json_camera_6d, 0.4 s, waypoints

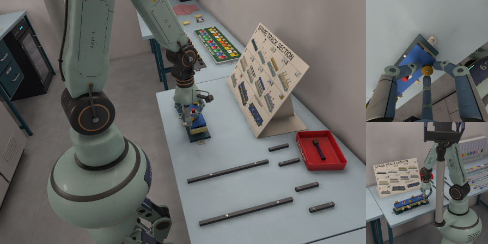R 27 -13 943, 12 76 63, -90 36 -25, 30, tips 0 -23 146, 20 12 146, -20 12 147. Base. Camera 677, -13 -76 -63
{"arm": {"position": [0.027, -0.013, 0.943], "rotation": [0.418, 0.539, -0.732, -0.900, 0.356, -0.252], "gripper": 0.030, "thumb": [0.000, -0.023, 0.146], "index": [0.020, 0.012, 0.146], "middle": [-0.020, 0.012, 0.147]}, "base": [0.000, 0.000, 0.000]}

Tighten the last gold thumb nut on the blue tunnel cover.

{"arm": {"position": [0.027, -0.012, 0.943], "rotation": [0.395, 0.548, -0.737, -0.910, 0.343, -0.233], "gripper": 0.020, "thumb": [0.000, -0.018, 0.146], "index": [0.016, 0.010, 0.146], "middle": [-0.015, 0.009, 0.147]}, "base": [0.000, 0.000, 0.000]}
